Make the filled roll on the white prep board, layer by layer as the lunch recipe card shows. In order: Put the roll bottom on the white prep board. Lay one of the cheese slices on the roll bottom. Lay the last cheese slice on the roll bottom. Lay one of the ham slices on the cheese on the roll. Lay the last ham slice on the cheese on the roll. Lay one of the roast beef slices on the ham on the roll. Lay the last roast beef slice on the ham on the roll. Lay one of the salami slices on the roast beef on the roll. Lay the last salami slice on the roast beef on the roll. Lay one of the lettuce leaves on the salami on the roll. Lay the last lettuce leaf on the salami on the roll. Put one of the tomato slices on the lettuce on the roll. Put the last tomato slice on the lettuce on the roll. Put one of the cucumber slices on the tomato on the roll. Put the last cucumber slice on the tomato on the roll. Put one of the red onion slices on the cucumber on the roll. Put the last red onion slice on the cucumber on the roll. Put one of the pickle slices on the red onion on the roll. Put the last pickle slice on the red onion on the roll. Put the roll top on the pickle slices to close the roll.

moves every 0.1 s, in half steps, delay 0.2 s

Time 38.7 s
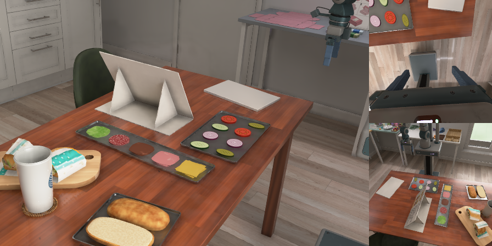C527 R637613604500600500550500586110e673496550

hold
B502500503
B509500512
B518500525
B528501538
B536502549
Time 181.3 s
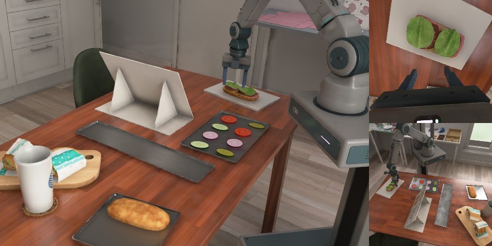C527 R560661656500600500597500474070e588533610

R480524406500466500500
R480526406500466500500
R479528408500466500503
R480528412498472499500
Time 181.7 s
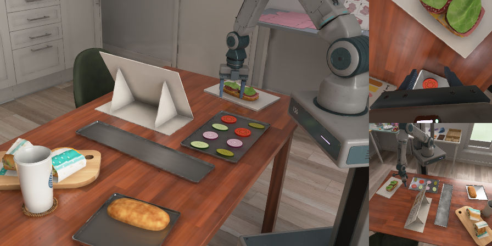C527 R556665636500600501600500500070e583530603

R482528421498480499500
R488528445
R495526472
R498518491500500500500
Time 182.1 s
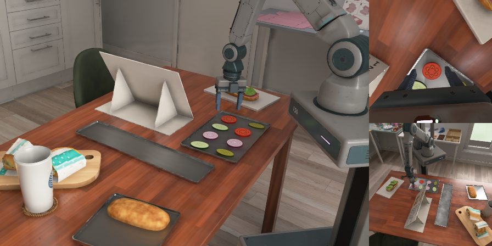C527 R551672616500600500598500521073e575531597

R501508498
hold
R500500500
hold
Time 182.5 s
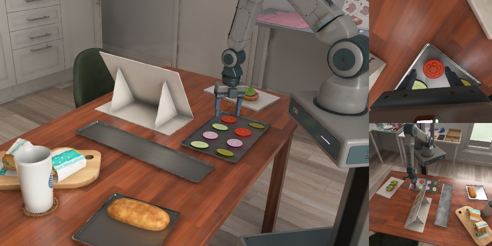C527 R551675614500600500598500522073e572533597

hold
R507506498
R514514495501500498500
R513518497
R507518498
R502516501
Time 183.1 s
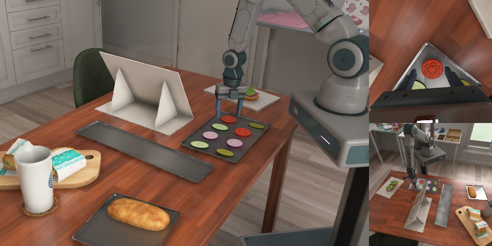C527 R552677613500600500598500521073e571534597

R500512500
R500506500
R500502500
hold
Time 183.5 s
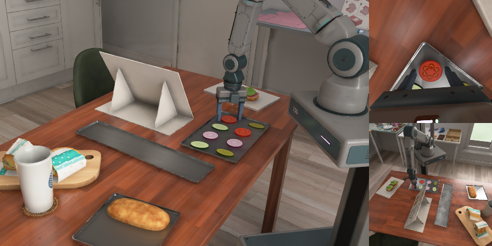C527 R553680613501600500598499522073e570537598

hold
R500502500
hold
R500502500
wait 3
R500500500500500500472
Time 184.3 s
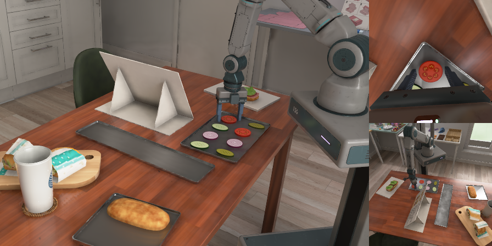C527 R553680613500600500598500522073e570537598

hold
hold
hold
R500498500
R500492500
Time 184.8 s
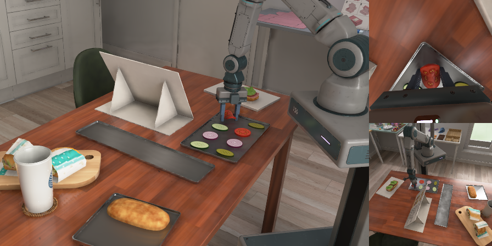C527 R553680613500600500598500522045e570537598

R500484500
R500472500
R500462500
R500458500e525466490
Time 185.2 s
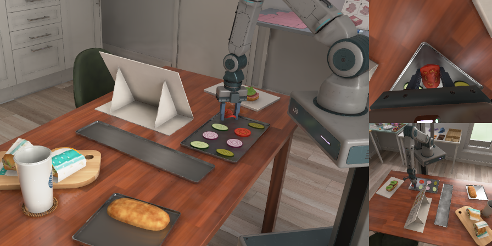C527 R553679613500600500598500522045e570536598

R500460500
R500474500
hold
hold
